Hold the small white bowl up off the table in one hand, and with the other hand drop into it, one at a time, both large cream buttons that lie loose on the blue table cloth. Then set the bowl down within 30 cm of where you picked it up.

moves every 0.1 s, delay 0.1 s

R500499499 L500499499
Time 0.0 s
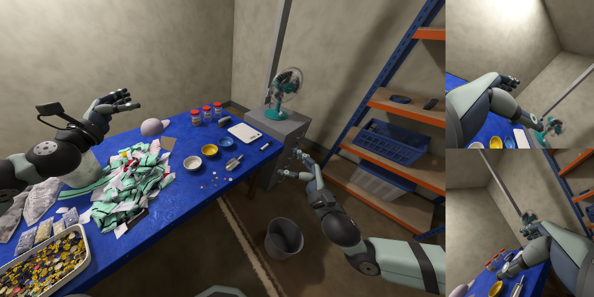C541 R549584328428503569567479571080t513490603i518589604m503590605r489590602e619568251 L433539343575488565566505425081t513510603i518411604m503411605r489410602e371574247

Rm500499500
Ri498500500m500484499r500491501
Ri496500500m500463488r500464495
Ri496500500m501452468r502446473
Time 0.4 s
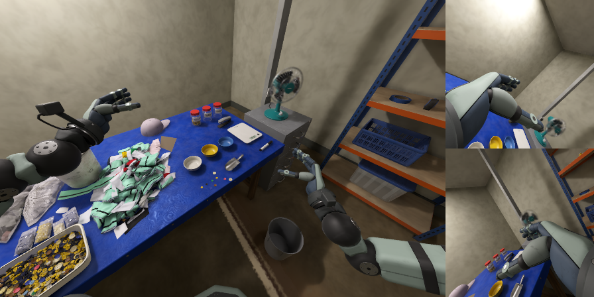C541 R549584328428504569567479571080t513490603i517589604m503581605r489585603e619568251 L433539343575488565566505425081t513510603i518411604m503411605r489410602e371574247

Ri497500500m502463463r502455456
Rm502483472r502479460
hold
Rm500499494r500500493
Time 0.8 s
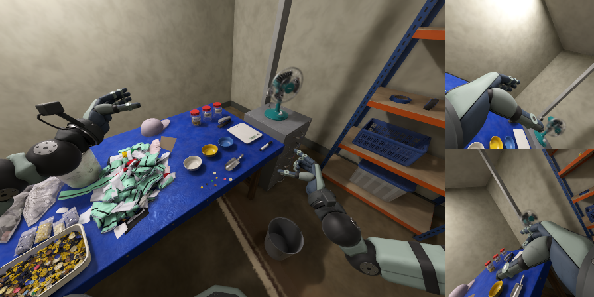C541 R549584328428504569567479571060t513490603i513589604m505537568r491533560e619568251 L433539343575488565566505425081t513510603i518411604m503411605r489410602e371574247

Rm500500496r500500497
R499501499t500503501i500497501 L501502499500500502500t500497501i500503501m500504500r500504500
R498502500499500499500t500507501i500493501 L501506501501501504500t500493501i500507501m500507500r500507500
R494504502498501497500t500509499i500490498 L502513504501502509500t500490501i500510501m500510500r500510500
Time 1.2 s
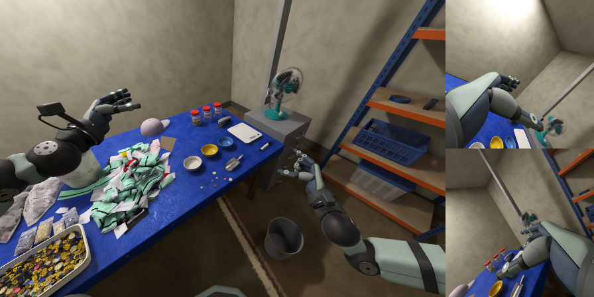C541 R548585328428504569567479571059t513491604i513587604m505537563r491534556e619568252 L434540343575490565566506425081t513509604i518412605m503412605r489412602e371574247

R490506505498501496500t500511494i500490493 L503520507502502514500t500489500i500511500m500511500r500511500
R486510508497502495500t500511489i500490489 L504525509502503517500t500489500i500510500m500511500r500511500
R483512510495502493500t500511488i500491489 L505527510502504519500t500489500i500510500m500511500r500511500
R480514509494503491500t500510491i500491493 L505527509502504519500t500489500i500511500m500511500r500511500
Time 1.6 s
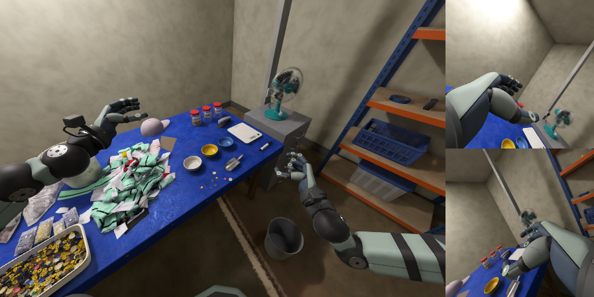C541 R544588331430511570567477571037t513505597i513572597m505537563r491534556e616568258 L435549346578504562560520423057t513496605i518426605m503426605r490425602e371576246

R481514509493503490500t501510495i501490496e485505524 L505527509502503519500t500488500i500511500m500512500r500511500
R481515509493503491500t500504500i500500499e484508522 L506528509502503519500t500496500i500501500m500501500r500505500
R481516510493503491500t500508498i501492497m500500498r500500498 L507527509503504519500t501486498i500506499m500503499r500505500
R480518510493504491500t500502500i500498500m500500499r501500500 L506527509503504519500t500501500i500503500m500502500r500502500
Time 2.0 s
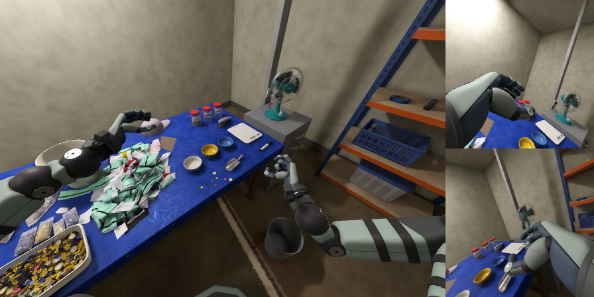C541 R536595336435527571567475570023t513515591i514565591m505537563r491534556e609570269 L437562350578524558548537421038t513485605i518435606m503435605r490436602e371576247

R479518510493504490500t500502499i500496500 L505527510502503519500t500498500m500505500r500503500
R479519508493504490500m500500501r500500501 L506527509502503519500t500494499i500504499m500502500
R481518508493505491500t500502499i500495499m500499500r499500500 L506528509502503520500t501481496i500510498m500505499r500501500
R483518507493505491500t501509497i502489496m500500498r500500498e483517515 L507527508502504519500t500498500i500502500m500501500
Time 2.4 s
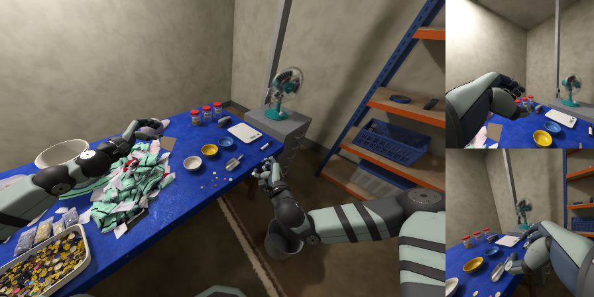C541 R528603340444543571567472569018t513517590i514561591m505537562r492534556e598570280 L439574355571543555531551420027t513479604i518441605m503439605r490439602e372575250

R484518506492505491500t501500500i500500501m500500501r500501500e486528511 L507528508502504519500t499507501i500497501
R486519505492505491500i499504502m500500501r500500501e482526511 L507527508502503519500
R485520505493505491500r500500501e478519513 L506528508502503520500
R484521505493505491500e476519513 L506529508502503519500
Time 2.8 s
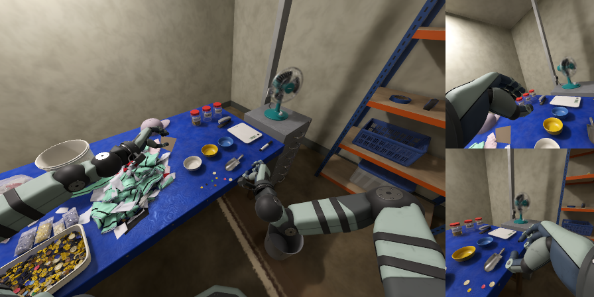C541 R521612343456557569568471567016t514519590i514559591m505536562r492534555e590577287 L441587359559561553512559420028t512481604i518440605m503440605r490439602e373572255

R484521505493505491500 L506529507502503518500
R486522504493505492500 L507535508502503518500
R488521504493506492500 L508543510502503517500
R489521503493506492500 L509550511502503516500
